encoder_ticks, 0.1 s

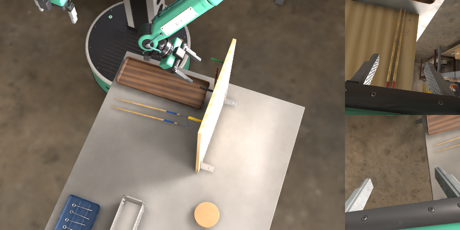R joints 130 10 -95 83 -52 97 -106, 499 46 422, 0 0 -100, 0 100 0, 110. L joints -27 131 15 131 82 -97 151, 412 488 205, -5 76 -64, -100 -6 0, 80. Torso joints 580. Camera 1181 790 1759, -34 -18 -92, -40 92 -3
3523,2165,972,2991,1461,3157,837,110,1746,3541,2218,3536,2985,941,3761,80,580

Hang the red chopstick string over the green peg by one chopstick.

3524,2164,972,2990,1461,3157,838,110,1742,3587,2281,3539,3060,923,3779,110,580
